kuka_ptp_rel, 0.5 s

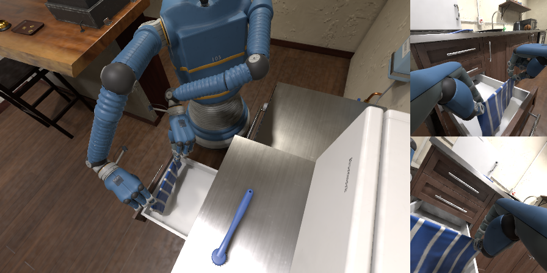R joints 111 17 -41 90 -63 87 36, 714 -560 197, 46 27 -85, 73 43 53, 0, tips 27 62 196, 30 87 198, 11 72 101, -19 69 90. L joints 87 -23 72 88 31 92 -37, 542 -387 198, 36 -37 -86, -92 -28 -26, 0, tips 27 -59 198, 31 -83 200, 11 -72 101, -19 -69 90. Torso joints 25. Camera 1013 -290 1109, -50 7 -86, 33 94 -11

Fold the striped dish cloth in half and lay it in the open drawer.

R: PTP_REL {A1 -6.40, A2 -2.17, A3 2.54, A4 -7.77, A5 -0.41, A6 -4.24, A7 2.18}
L: PTP_REL {A1 -10.34, A2 0.89, A3 2.85, A4 -7.91, A5 -5.39, A6 3.12, A7 -10.41}
